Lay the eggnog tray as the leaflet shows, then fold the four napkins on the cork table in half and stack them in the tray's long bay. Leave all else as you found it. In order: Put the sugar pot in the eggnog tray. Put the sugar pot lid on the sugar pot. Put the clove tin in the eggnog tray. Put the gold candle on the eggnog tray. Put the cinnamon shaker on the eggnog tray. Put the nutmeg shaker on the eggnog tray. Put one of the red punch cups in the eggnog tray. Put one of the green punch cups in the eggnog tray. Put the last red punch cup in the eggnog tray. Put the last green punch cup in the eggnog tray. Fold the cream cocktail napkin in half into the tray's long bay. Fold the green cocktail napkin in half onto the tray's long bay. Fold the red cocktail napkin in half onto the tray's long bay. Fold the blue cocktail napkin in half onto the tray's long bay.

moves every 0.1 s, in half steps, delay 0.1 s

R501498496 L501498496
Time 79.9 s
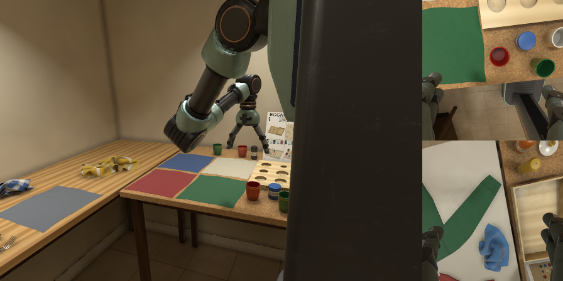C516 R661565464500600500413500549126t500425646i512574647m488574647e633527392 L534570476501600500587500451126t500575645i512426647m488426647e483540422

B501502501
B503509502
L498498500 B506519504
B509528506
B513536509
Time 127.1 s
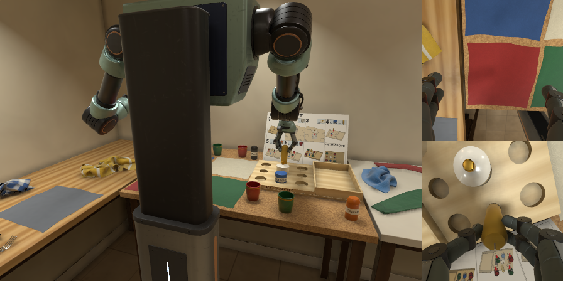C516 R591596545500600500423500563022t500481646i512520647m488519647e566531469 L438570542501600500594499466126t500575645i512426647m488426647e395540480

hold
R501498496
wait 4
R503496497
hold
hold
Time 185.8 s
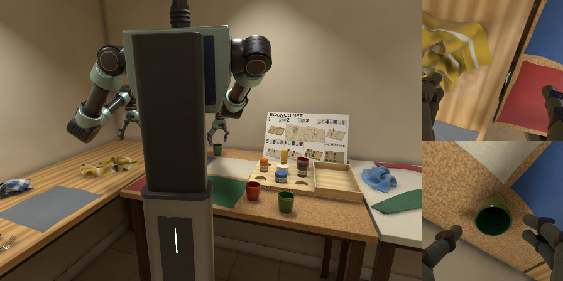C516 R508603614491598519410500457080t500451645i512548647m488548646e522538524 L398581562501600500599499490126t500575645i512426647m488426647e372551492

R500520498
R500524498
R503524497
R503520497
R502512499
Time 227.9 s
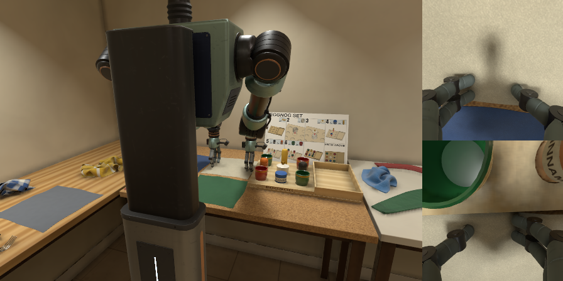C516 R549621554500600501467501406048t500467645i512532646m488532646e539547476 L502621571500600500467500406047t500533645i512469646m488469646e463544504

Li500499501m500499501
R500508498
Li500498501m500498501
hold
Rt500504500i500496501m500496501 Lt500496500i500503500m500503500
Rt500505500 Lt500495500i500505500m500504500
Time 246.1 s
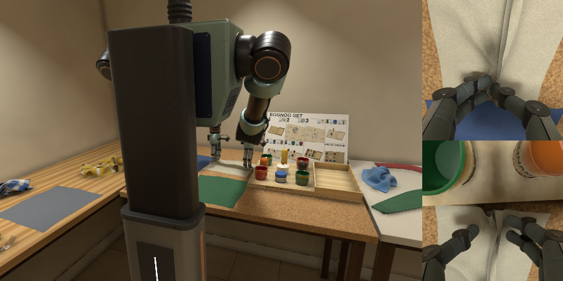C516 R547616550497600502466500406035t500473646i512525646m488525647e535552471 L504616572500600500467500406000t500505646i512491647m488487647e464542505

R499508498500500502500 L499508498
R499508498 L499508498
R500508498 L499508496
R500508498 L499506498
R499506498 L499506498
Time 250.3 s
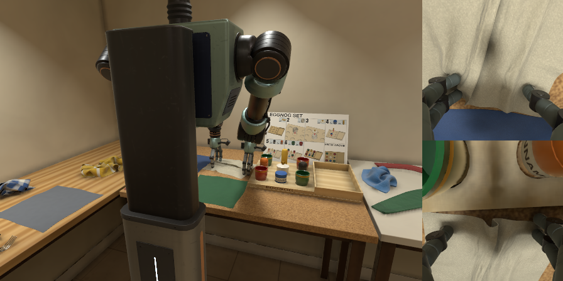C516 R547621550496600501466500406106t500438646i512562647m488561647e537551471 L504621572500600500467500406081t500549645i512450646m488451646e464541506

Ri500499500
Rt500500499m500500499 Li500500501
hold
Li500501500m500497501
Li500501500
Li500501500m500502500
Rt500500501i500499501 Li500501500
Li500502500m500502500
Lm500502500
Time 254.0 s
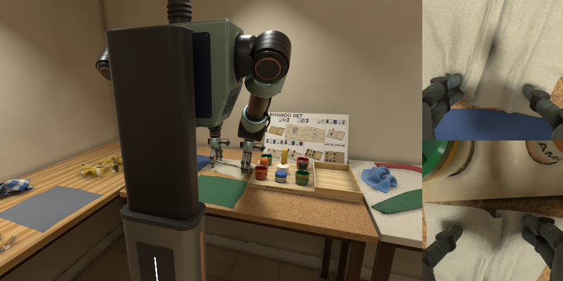C516 R544621552493600502466499406079t500451646i512547646m488548647e537549474 L504621573500600501467501406079t500549645i512452647m488452647e464540507

hold
R500506498t500492500i500512501m500508500 Lt500510500i500491500m500493500
Rt500485500i500519500m500517500 L496506491t500518500i500482500m500482501
R500508498t500477500i500535497m500523500 L494506490t500532497i500474499m500475500
R500508498t500481500i500535495 L496506493t500520499i500474498m500473499
R500510500t500490500i500531492m500511499 L497508495t500507501i500479496m500471496
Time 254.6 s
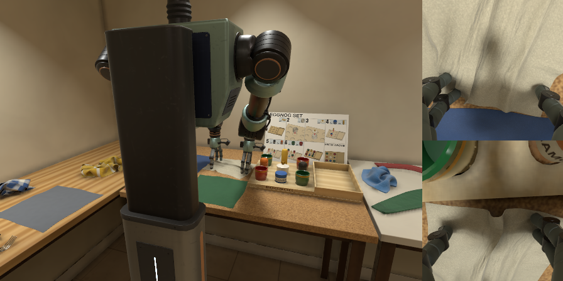C516 R545621553493600502467499406117t500433646i512567648m488566647e538549474 L504621572500600501467501406115t500572645i512433647m488445649e464541506

R502504507t500495499i500515493 L497508497t500500501i500494499m500473492
R503504505t500495498i500495502 L497504495i500503501m500486495
R503504503i500487505 Lt500498500i500507502m500501500
R501504502t500494497 L497502495t500497501
R501502502t500495497i500492502 L498502493i500504502m500507503
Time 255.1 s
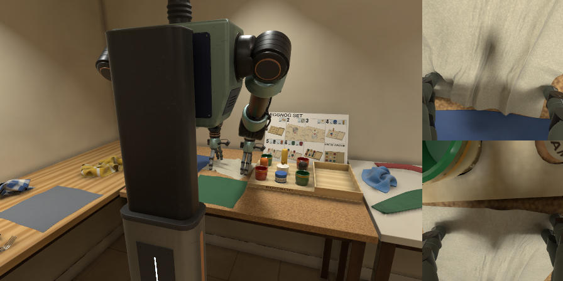C516 R545622554493600503466500406126t500427646i512579645m488574646e538549475 L503622571500600500467500406126t500576645i512424645m488418644e464541506

R501502502t500495498i500494502m500499500 L498502493t500496501i500505502m500508502
R503502503i500494502 L498502493500502500500m500508502
R503502503t500498500i500494503 L498502493i500505502m500508502
R503500503i500493503m500499501 L496502493t500497501i500505502m500506501
R503500505t500501500i500492503 Li500505502m500505501
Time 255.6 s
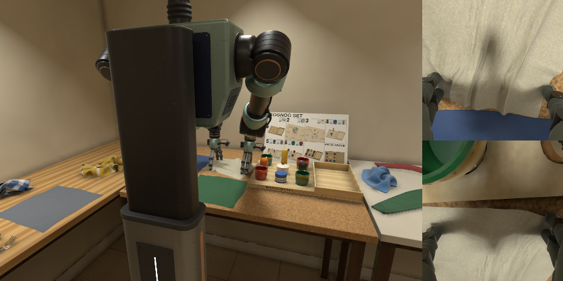C516 R545622555493600502466500406126t500423644i512577645m488573646e539547476 L503622571500600500466500406126t500574645i512426646m488427646e464543504

R503502505t500502501i500492503 L496502493t500498501
Ri500491503m500499500 Lm500503501
R501502502t500502501 L496504493t500499501m500502501
R501502502i500491503 Lm500501501
hold
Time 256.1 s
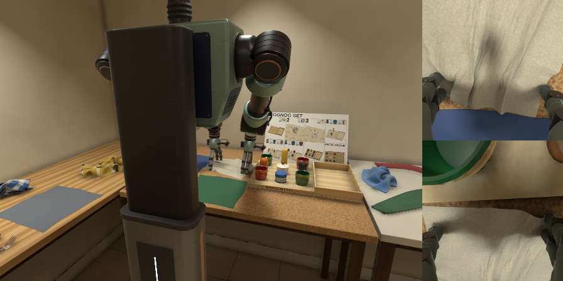C516 R546622556493600502466500406126t500425645i512574646m488573647e540545478 L503622570500600500466500406126t500572646i512428647m488429647e463544503

Ri500492503 Lt500502500
Lm500500501
Lt500503499
Ri500492503 Li500502500m500499500
Lt500504499i500501500
R500500498 L497502495t500503499m500499499
R500496500 L497496495
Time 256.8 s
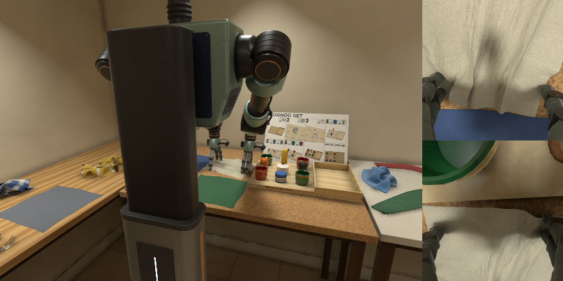C516 R546622556493600502466499406126t500426645i512573647m488573647e540544478 L503622570500600500466500406126t500574646i512429647m488428647e463544503

R500488500t500501501 L497488497
R500480498 L499478498t500499500i500501500m500499500
R499480496i500501500 L499476496i500499500m500499500
Ri500505498
Rt500500499i500506498 L499494498i500498500
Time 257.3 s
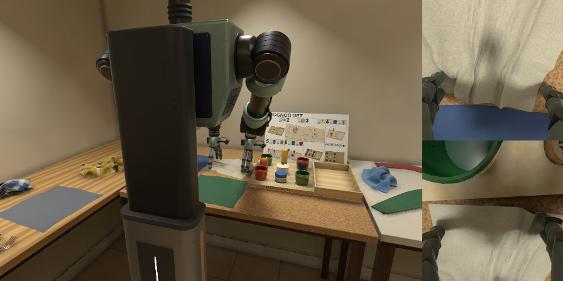C516 R546619557493600502466500406126t500426646i512566649m488573647e540546477 L503619570500600500466500406126t500575646i512429647m488427647e463546501

hold
R499498498
Rt500499500
hold
R499492496t500509500i500493499m500492500 L499490498t500492500i500508500m500508500
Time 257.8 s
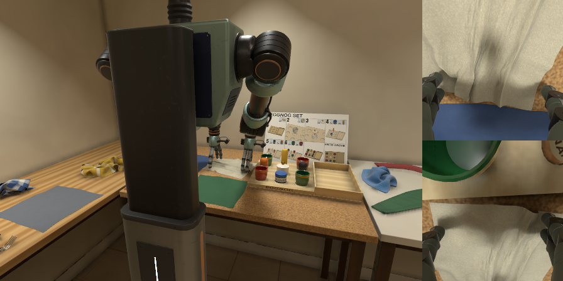C516 R546618557493600502466500406126t500426645i512572647m488573647e539546477 L503618570500600500466500406126t500574646i512427647m488427647e463546501

R500480498t500512500i500489499m500488500 L499478498t500488500i500511500m500512500
R500470498t500511500i500490500m500489500 L500470500t500489500i500510500m500511500
R500468498t500508500i500489500m500489500 L500468500t500491499i500510499m500511499
R500470498t500506500i500488500m500489500 L501468502t500494500i500510500m500511500
R500470500t500506500i500489500m500489500 L501470502t500494500i500510500m500511500
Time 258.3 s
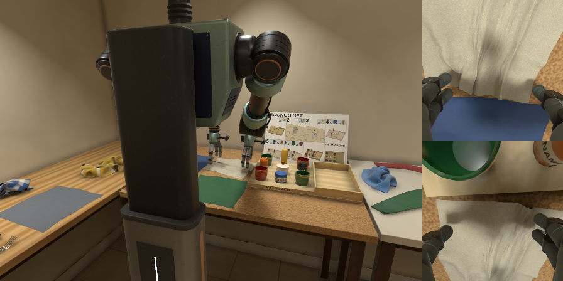C516 R546613557493600502466500406105t500438646i512560647m488560647e539547476 L503613570500600500466500406105t500562646i512439647m488440647e464546500

R500470498500502498500t500506500i500489500m500489500 L502468507500502500500t500494500i500511500m500512500
R500468500500504498500t500507500i500489500m500489500 L504468509500504500500t500493500i500511500m500512500
R500470500499504498500t500507500i500489500m500489500 L504472509500504500500t500493500i500510500m500512500
R502468500499504498500t500508500i500489500m500489500 L504472509500504500500t500492500i500511500m500512500
R502470500499504496500t500509500i500488500m500488500 L503470511500504500500t500492500i500511500m500512500
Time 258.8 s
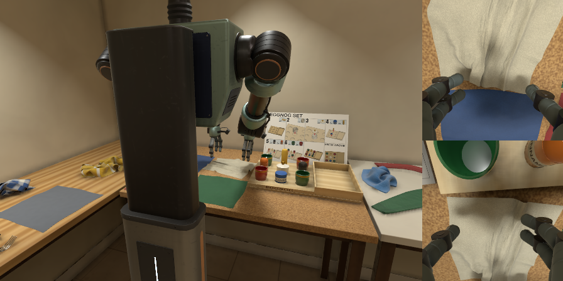C516 R547606557494600502464500407078t500448646i512543647m488543647e537546477 L504605572500600500464500407079t500552646i512455647m488457647e465544502

R502470500499504496500t500509500i500495500m500495500 L503472513500504500500t500491500i500512500m500512500
R501470502499504496500t500509500i500495500m500495500 L503472513500506500500t500491500i500512500m500512500
R504472501497506497500t500509500i500497500m500497500 L503474511t500491500i500513500m500512500
R504474501499504498500t500501499 L503474511500504500500t500488500i500512500m500505500
R502476500499504498500t500508498i500491498m500491498 L502478509500504500500t500488500i500506500m500505500
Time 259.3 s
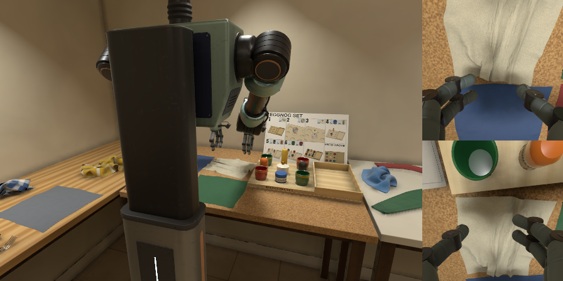C516 R547598558498600501460500408056t500461646i512533647m488533647e537544478 L505598576500600500460500408050t500540646i512471647m488474647e466539507

R500478500t500505500i500499500m500499500 L502478509t500488500i500505500m500504500
R500482498499502498500t500505500 L500482506500502500500t500494500m500501500
R500486498t500503500i500499500m500499500 L501486504t500494498i500507498m500506498
R500490500500502498500t500501500i500501500m500501500 L500490500502502500500t500496500i500501500m500501500
R500492498i500501500m500501500 L500492500t500495499i500503499m500503499
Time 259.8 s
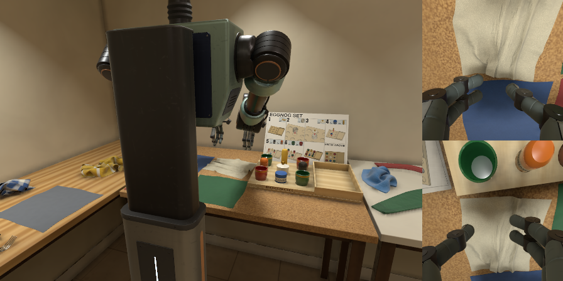C516 R548594559499600500458500409046t500467645i512530647m488530647e536543480 L506594579500600499458499409029t500526646i512480647m488479647e466535510

Lt500491498i500505498m500506499
Lt500499500i500499500m500501500
Lt500500501i500497501m500498501
hold
B499504496
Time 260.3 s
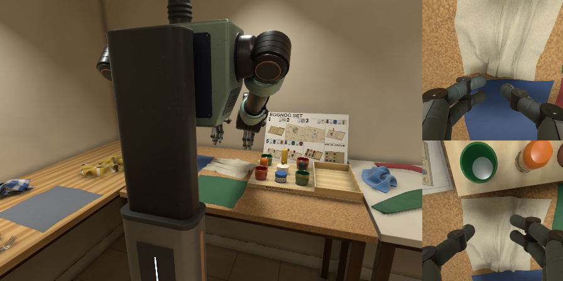C516 R548593559500600500457500409046t500468645i512531647m488531647e536543480 L506593579500600500457500410020t500520645i512483646m488483646e467535510

Li500499500 B495516486
B490531473
B488541465
B487544463
L490496498499500498500 B489536469
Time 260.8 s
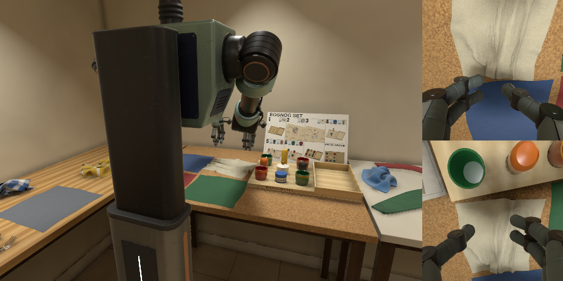C516 R547593553500600500451500413046t500468645i512531647m488531647e528543476 L506593577499600500451500413023t500521646i512480647m488481647e461535510

L502500499 B493523480
hold
hold
hold
hold
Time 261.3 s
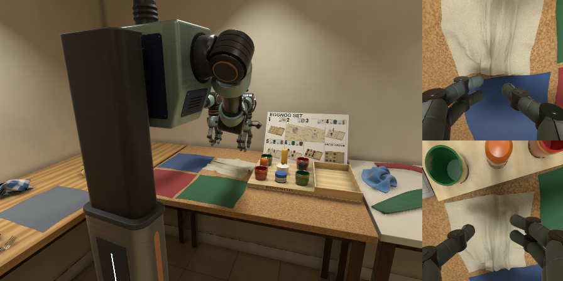C516 R543593550500600500446500416046t500468645i512531647m488531647e521543473 L504593576500600499446500416023t500521646i512480647m488481647e456534512

hold
hold
hold
hold
hold
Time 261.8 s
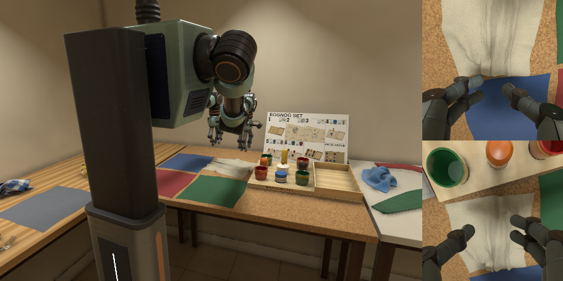C516 R543593550500600500446500416046t500468645i512531647m488531647e521543473 L504593576500600500446500416023t500521646i512480647m488481647e456535512

hold
R499500498 L497500497
R497512497e503510503 L497512497e501510504
R497528497e503528503 L497528497e501526504
R499544498e503538503 L499544498e501536504
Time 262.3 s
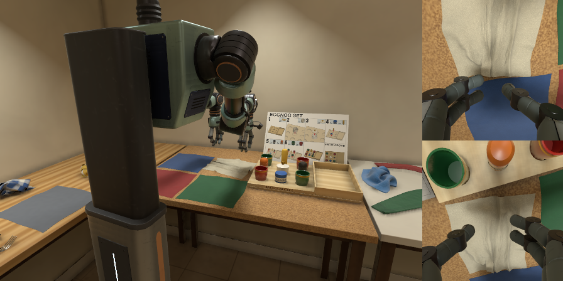C516 R543594550500600500446500416046t500468645i512531647m488531647e521544473 L504594576500600500446500416023t500521646i512480647m488481647e456536512

R500548498e503538503 L500548498e500536506
R500546498e503538503 L500546498e501536504
R499542498e503538503 L499540498e501536504
R499540498e503538503 L497538495e501538504
R499536498e503538503 L497538497e501536504
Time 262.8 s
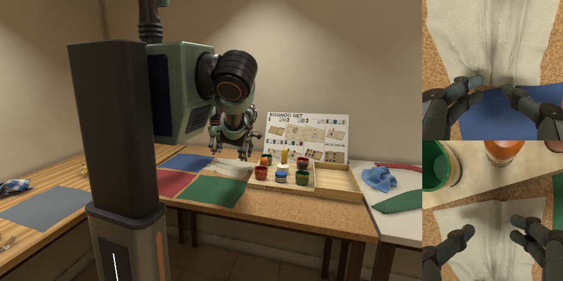C516 R543607550500600500446500416046t500468645i512531647m488531647e521555473 L504607576500600500446500416023t500521646i512480647m488481647e456547512

R499528498e503536505 L499530498e501536504
R499516498e503526505 L499516498e501526504
hold
hold
hold
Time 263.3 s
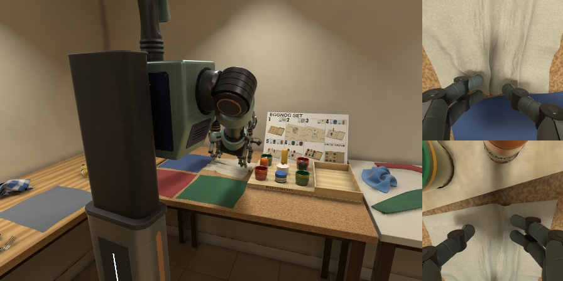C516 R543614550500600500446500416046t500468645i512531647m488531647e521564473 L504614576500600500446500416023t500521646i512480647m488481647e456556512

hold
R500508498t500501500i500498500m500498500 L499506498
R502516500t500502500 L499514498
R500520500t500508499i500494499m500494499 L499520498
R500520500t500502500i500498500m500498500 L499522498
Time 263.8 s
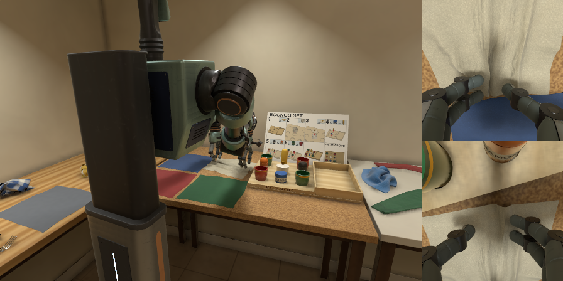C516 R543615550500600500446500416044t500468645i512530647m488530647e521563473 L504615576500600500446500416023t500521646i512480647m488481647e456556512

R500520498t500507499i500494499m500494499 L499520498502500500500
R500520498t500499500i500501500m500501500 L499520498
R500516498i500501500m500501500 L499514496
R500508500 L499508498
Rt500499501
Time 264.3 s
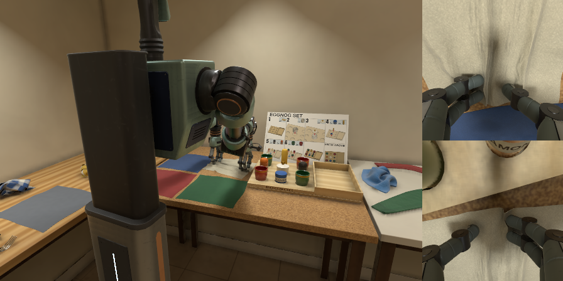C516 R543621550500600500446500416036t500473645i512526646m488526646e522564473 L504621576500600500446500416023t500521646i512480647m488481647e455556512

hold
Rm500501501 Lm500499500
Ri500501501
R499502498t500504500i500497501m500497501 Lt500495500i500504500m500503500
Rt500505500i500496500m500495500 Li500505500
Rt500505500i500495500 Lt500495500m500504501
Rt500505500i500495500m500494500 Lt500494500i500505500m500504500
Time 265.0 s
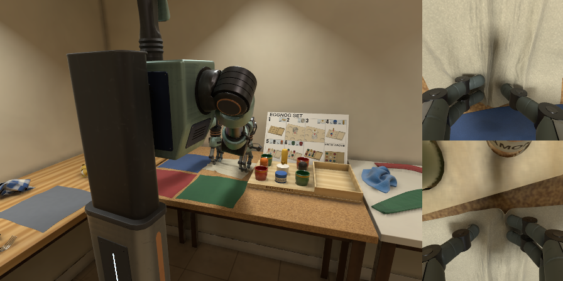C516 R543621550500600500446500416034t500475646i512526647m488526647e522563473 L504621576500600501446501416019t500518646i512482647m488481646e455555513

Rt500505500i500495500 Lt500494500i500505500m500505500
Rt500505500i500495500m500494500 Lt500494500i500505500m500505500
Rt500505500i500494500m500499500 Lt500494500i500505500m500505500
Rt500505500i500494500 Lt500494500i500506500m500505500
Rt500505500i500494500 Lt500494500i500506500m500505500
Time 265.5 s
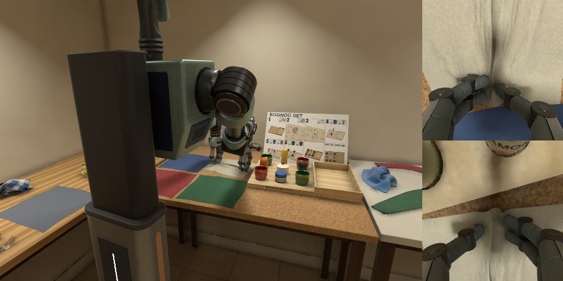C516 R543621550500600500446500416024t500481646i512521647m488524647e522563473 L504621576500600501446501416006t500511646i512489647m488486647e455555513

Rt500505500i500498500 Lt500493499i500506500m500505500
Rt500505500 Lt500498499i500506500m500505500
Rt500505500 Li500507499m500506500
Rt500505500i500498499 Lm500506500
Rt500505500 Li500503499m500507500
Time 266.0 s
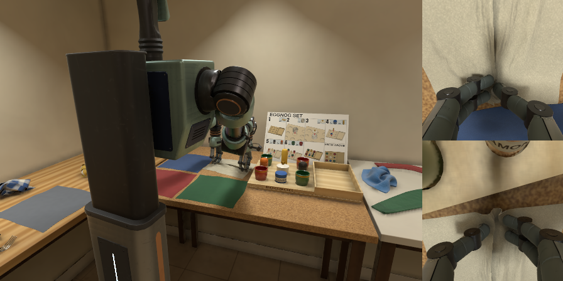C516 R543621550500600500446500416017t500489646i512522647m488524647e522563474 L504621576500600501446501416000t500509647i512494648m488491647e455555513

Rt500505500 Lm500504499
Rt500505500i500499500 Lt500493497i500505498m500504498
Rt500506500 Lt500489496i500508497m500506497
Rt500502499i500498500m500497499 Lt500488495i500509496m500508496
Rt500505497i500494498m500494498
Rt500508496i500492498m500491498 Lm500507497
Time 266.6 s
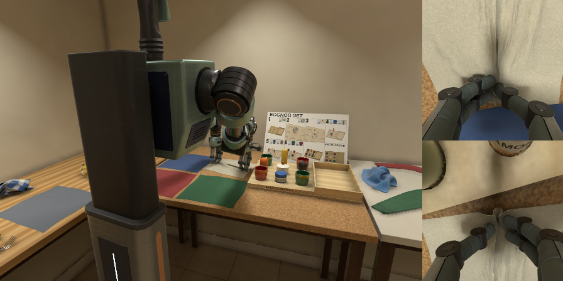C516 R544621551500600500446500416010t500495646i512521647m488524647e522563473 L504621576500600501446501416000t500509647i512495648m488494647e455555513

hold
Rt500505498
Ri500496499
Rt500503499i500496499m500497499
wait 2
R500500498i500496499
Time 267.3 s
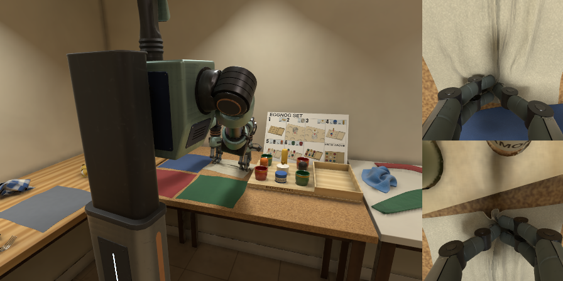C516 R543621550500600500446500416000t500502643i512515646m488516645e522563473 L504621576500600501446501416000t500509646i512495648m488495646e455555513

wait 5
R500498498 L497502495
R500496498 L497500495
Ri500496499
R499496498
Rm500498500
Rt500503499
L497500495
Ri500496499
hold
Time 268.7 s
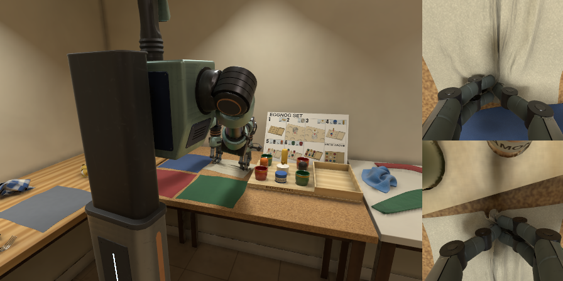C516 R543621550500600500446500416000t500502643i512514646m488514645e522563473 L504621576500600500446500416000t500509646i512495648m488495646e455555513

hold
R499492498 L497494495
R499486498m500498500 L497486495
R499482498 L499480498
R499480498 L499480498
R500478498t500504498i500495499 L499478498
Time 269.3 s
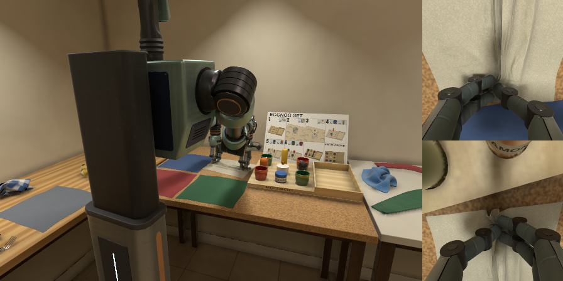C516 R543619550500600500446500416000t500502643i512514646m488514645e522563473 L504619576500600500446500416000t500508646i512495648m488495646e455556512

R500478498 L499480498
R499480498 L499478498
R499480498m500498499 L499478498
R499480498 L499480498
R499480498 L499480498
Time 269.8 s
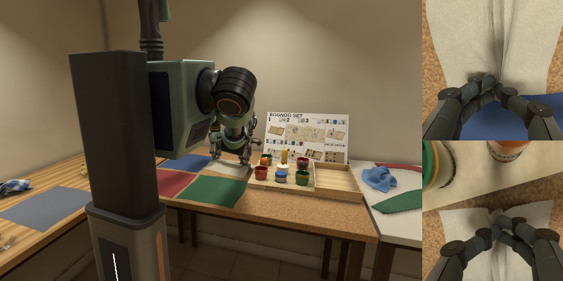C516 R543614550500600500446500416000t500503643i512514646m488514646e521563474 L504614576500600500446500416000t500508646i512495648m488495646e456556512

R499480498 L499480498
R499482498 L499482498
L499488498
R499496498
hold
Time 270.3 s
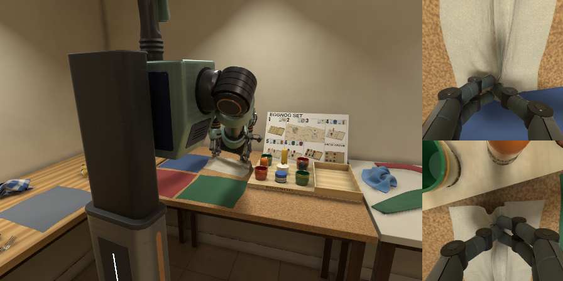C516 R543610550500600500446500416000t500503643i512514646m488513645e521562474 L504610576500600500446500416000t500508646i512495648m488495646e456556512

hold
R499490498 L499490498
R499482498 L499482498
R499478498 L499478498
R500478498 L499478498
R500478498 L499476498
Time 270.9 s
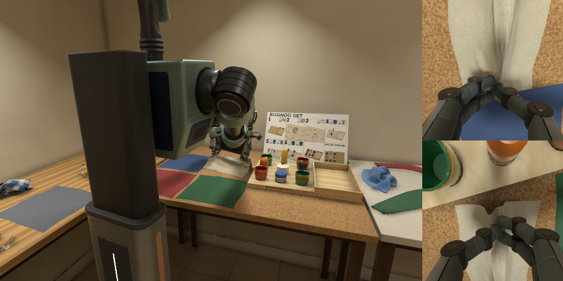C516 R543606550500600500446500416000t500503643i512514646m488513645e521562475 L504607576500600500446500416000t500508646i512495648m488495646e456555512

R499478498 L499476498
R499476498 L499478496
R499476498 L499478496
R499478498 L499478498
R500478498 L499476498
